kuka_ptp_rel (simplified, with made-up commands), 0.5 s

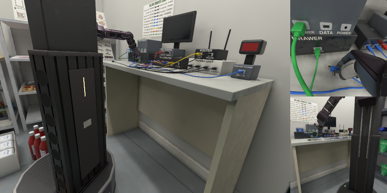R joints 16 36 141 77 -23 -61 20, -92 -633 878, 39 -27 -88, -88 -41 -26, 0, tips 15 31 105, 15 49 106, 6 37 53, -9 36 47, -19 35 43. Torso joints 814. Base. Camera -623 416 939, 36 -88 -31, -92 -39 6

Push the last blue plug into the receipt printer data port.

PTP_REL {A1 -2.92, A2 -2.30, A3 -2.47, A4 -3.09, A5 1.94, A6 1.36, A7 4.56}
SET_index({index_x 0.6, index_y -1.5, index_z -1.3})
SET_torso({t1 0.9})
